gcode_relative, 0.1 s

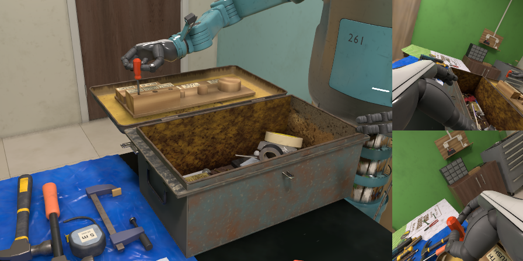R 601 -350 1010, 78 53 -33, 56 -83 -1, 6, tips 18 32 107, 18 60 109, 6 45 62. L 377 159 1004, 1 -92 -39, -99 4 -12, 96, tips 15 12 123, 21 -106 124, 4 -106 125. Base. Camera 1090 452 1321, -58 -68 -45, -77 64 2

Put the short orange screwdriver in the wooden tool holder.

T1 G91 G1 X-0.1 Y0.2 Z-0.8 A0.0 B0.0 C0.0 S0.0
